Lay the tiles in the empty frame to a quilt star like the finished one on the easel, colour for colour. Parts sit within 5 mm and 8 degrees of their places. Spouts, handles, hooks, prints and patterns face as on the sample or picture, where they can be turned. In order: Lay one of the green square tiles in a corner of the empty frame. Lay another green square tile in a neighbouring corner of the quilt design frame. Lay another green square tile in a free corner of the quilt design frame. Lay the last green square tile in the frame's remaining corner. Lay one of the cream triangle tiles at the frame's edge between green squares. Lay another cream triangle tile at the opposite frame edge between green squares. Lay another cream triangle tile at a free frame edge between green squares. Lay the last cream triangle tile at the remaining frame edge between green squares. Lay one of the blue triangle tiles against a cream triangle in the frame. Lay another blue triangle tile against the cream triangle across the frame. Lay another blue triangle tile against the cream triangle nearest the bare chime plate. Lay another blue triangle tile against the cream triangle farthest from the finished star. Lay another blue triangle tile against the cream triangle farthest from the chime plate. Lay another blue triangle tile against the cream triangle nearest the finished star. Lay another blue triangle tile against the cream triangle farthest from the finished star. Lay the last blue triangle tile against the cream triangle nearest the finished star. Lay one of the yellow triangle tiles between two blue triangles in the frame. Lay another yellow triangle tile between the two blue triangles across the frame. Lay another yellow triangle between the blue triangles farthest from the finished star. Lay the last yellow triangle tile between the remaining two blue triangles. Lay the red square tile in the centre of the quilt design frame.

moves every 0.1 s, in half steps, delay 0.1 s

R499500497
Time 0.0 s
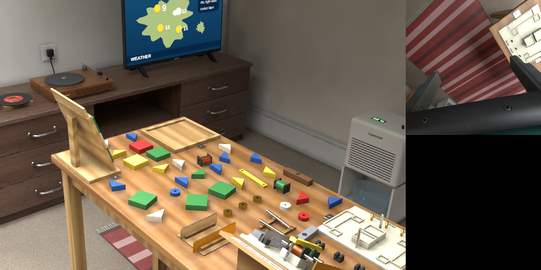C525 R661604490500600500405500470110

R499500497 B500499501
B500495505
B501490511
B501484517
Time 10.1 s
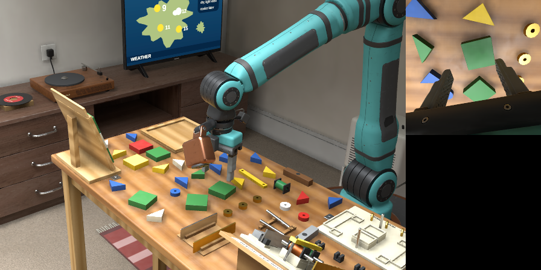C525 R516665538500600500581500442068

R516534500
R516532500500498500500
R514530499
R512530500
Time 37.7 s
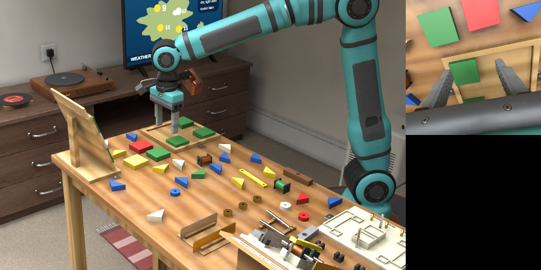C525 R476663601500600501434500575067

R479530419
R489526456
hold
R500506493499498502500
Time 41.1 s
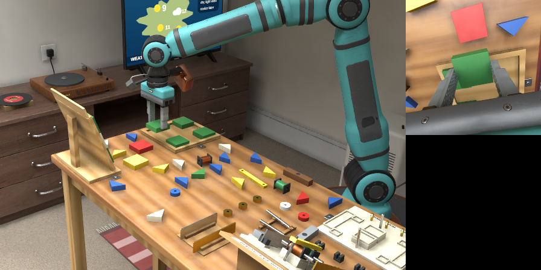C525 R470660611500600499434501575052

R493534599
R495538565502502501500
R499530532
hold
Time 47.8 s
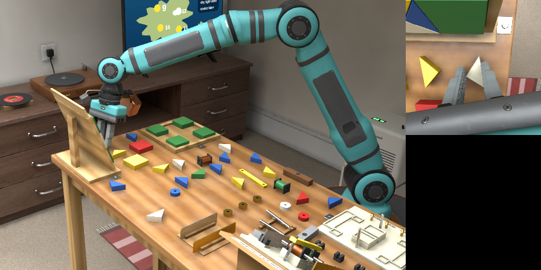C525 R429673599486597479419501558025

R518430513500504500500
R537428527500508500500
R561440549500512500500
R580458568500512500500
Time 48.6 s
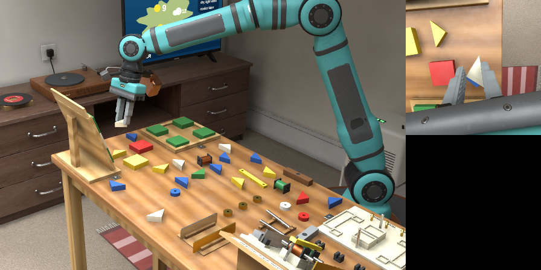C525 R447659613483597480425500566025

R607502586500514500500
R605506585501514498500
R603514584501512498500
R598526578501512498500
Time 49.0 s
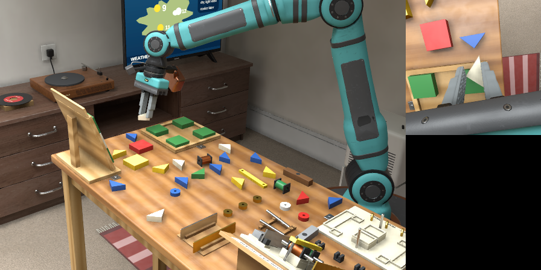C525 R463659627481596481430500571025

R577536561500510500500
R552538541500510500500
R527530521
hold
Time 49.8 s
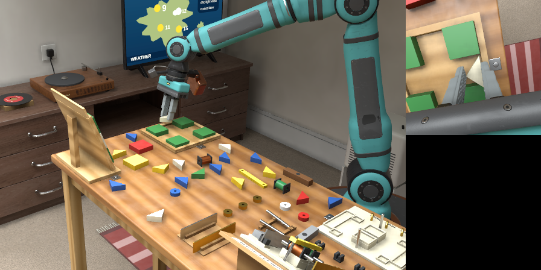C525 R475666637480597483435500576025

hold
R502504501
R501508498
R501512498
R501514498
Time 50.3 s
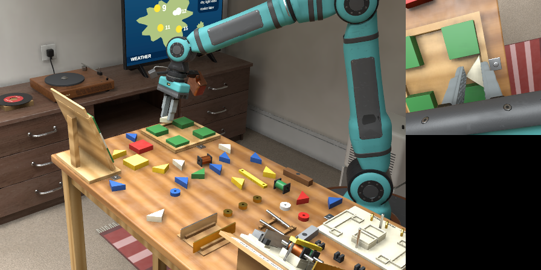C525 R475667637480597483435500576025

R503516499
R502516501
R503516499
R503516499
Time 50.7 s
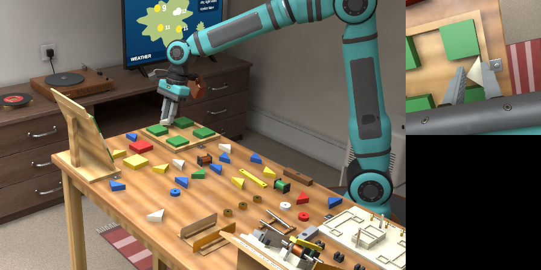C525 R475670637480597483435500576025

R503514499
R501512503
R498510503
R499506502
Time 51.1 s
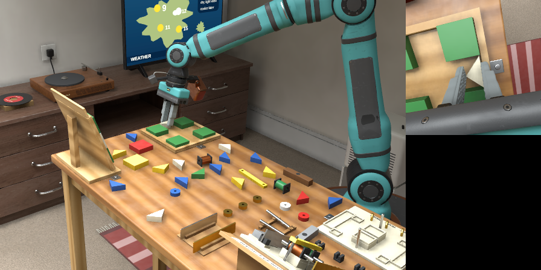C525 R475672637480597483435500576025

hold
hold
R502500501502500501515
hold
hold
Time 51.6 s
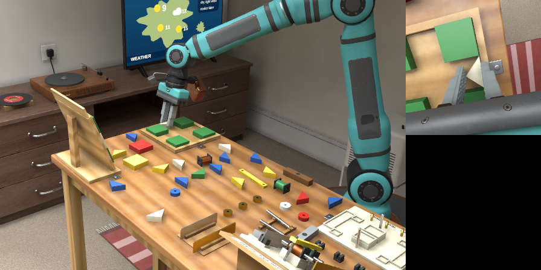C525 R475672638480597483435500576037

hold
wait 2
R503478499
R502458497500496500500
R506448483501486498500
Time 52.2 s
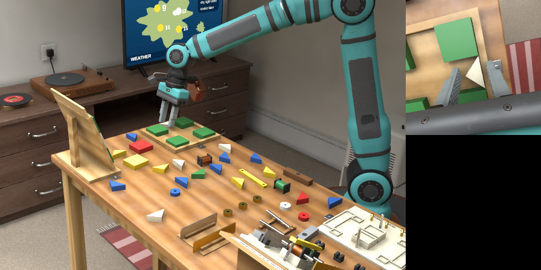C525 R475671638480597483435500576040

R511454467502472497500
R514466446506460494500
R519478430506454494500
R523486420508450495500
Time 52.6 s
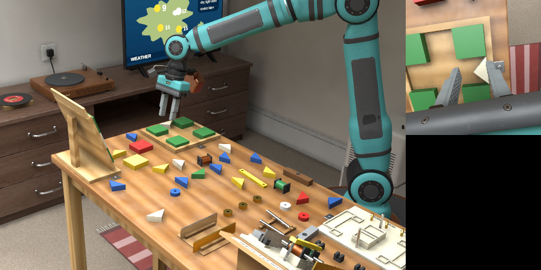C525 R476663632485597483424500565040

R524492419508450495500
R523496416508450495500
R523498416508450495500
R522500417507450497500
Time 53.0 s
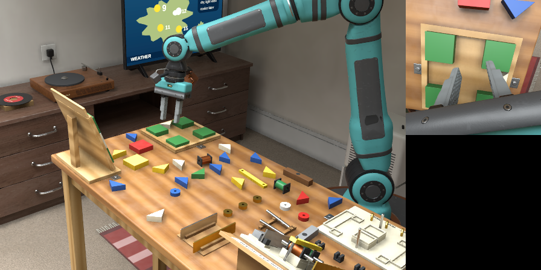C525 R480662619493598484409500542040

R522500417507450497500
R522500417508450498500
R520500416507450500500
R522500417509450501500
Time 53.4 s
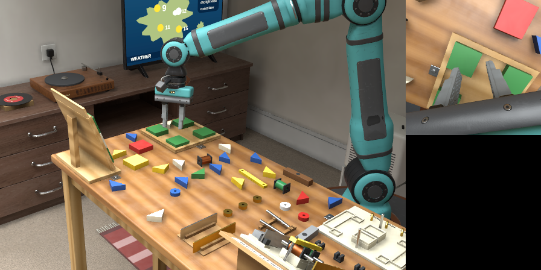C525 R483662606498599487401500515040

R522500417509450501500
R520502416509450501500
R519502418509450501500
R519504418508450502500
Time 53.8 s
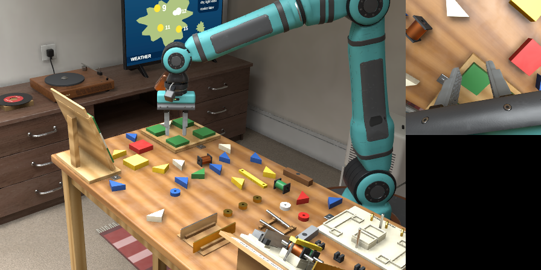C525 R486662593501600492401500487040

R519506418508450502500
R519512418508450502500
R519520423507452504500
R515524441505458503500
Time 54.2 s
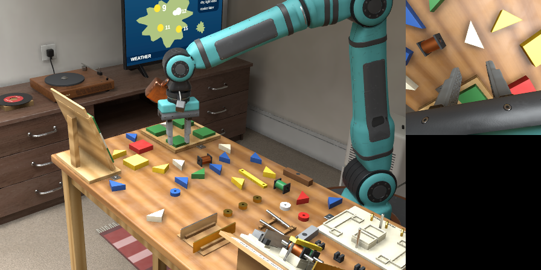C525 R488663580501600498408500460040

R511526460503466502500
hold
R503512490
hold
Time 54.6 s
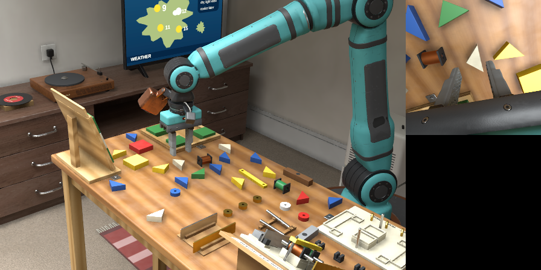C525 R490667573501600500417501445040

hold
hold
R503514499
R503526499
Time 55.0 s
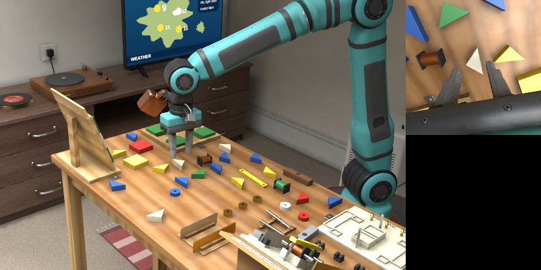C525 R490667573501600500417500444040

R503536499
R503538499
R504530500
R502520501
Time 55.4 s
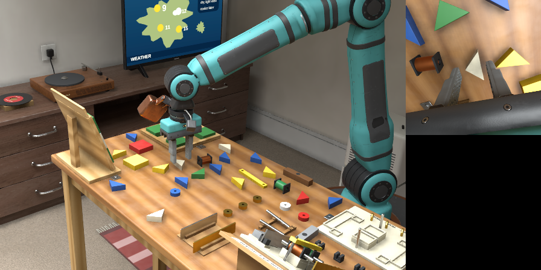C525 R490673573501600500417500444040

hold
hold
R503502499
R503500499502500501475
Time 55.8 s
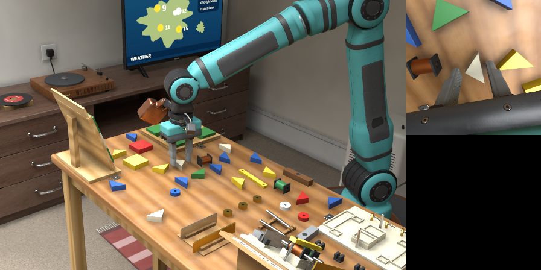C525 R490674573501600500417500445040

hold
hold
hold
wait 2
R503476499
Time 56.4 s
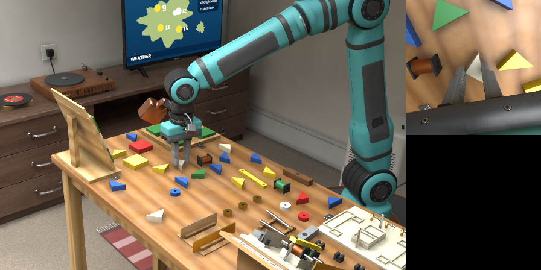C525 R490674573500600500417501445025

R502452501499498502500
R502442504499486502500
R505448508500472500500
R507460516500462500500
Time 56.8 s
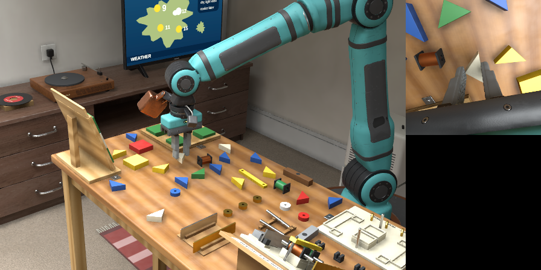C525 R490666574500600500420500440025

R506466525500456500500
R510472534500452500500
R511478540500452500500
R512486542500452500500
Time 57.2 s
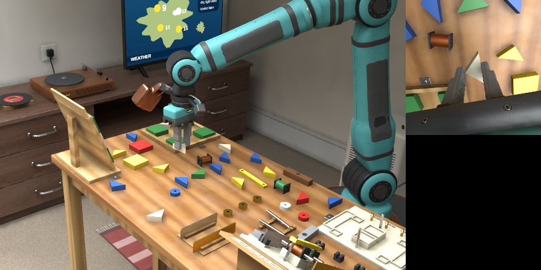C525 R491661578500600500438500421026

R512488545500452500500
R512492545500452500500
R511494547500452500500
R511496547500452500500
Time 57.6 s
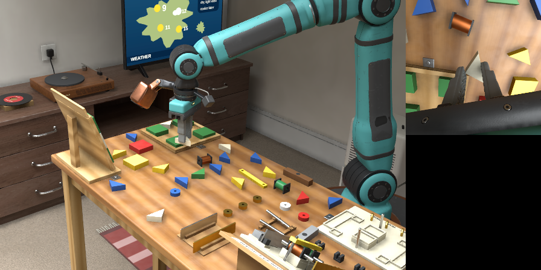C525 R493660586500600500461500408025

R511498547500450500500
R511498547500450500500
R513500548500452500500
R513502548500452500500
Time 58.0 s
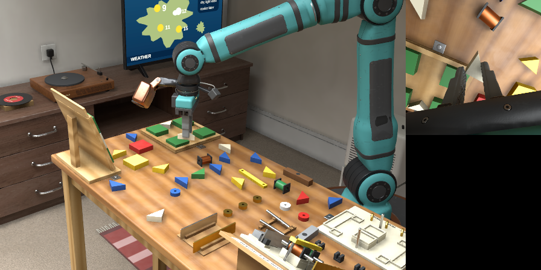C525 R494659593500600500488500401025

R513502548500452500500
R511502547500452500500
R512504545500452500500
R512506545500452500500
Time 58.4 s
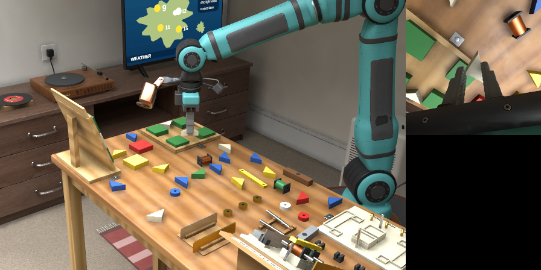C525 R496660601500600500515500401025

R512510545500450500500
R512512545500450500500
R512516545500452500500
R511522540500452500500
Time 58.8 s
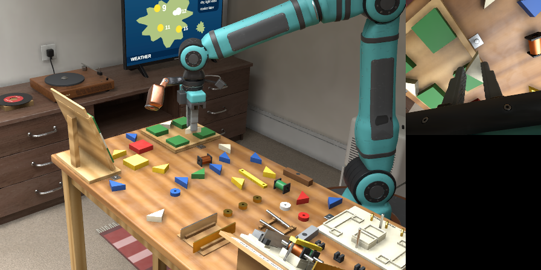C525 R497661608501600500541499409025

R510528534500454500500
R507528523500458500500
R505524515500468500500
R503516507501480503500
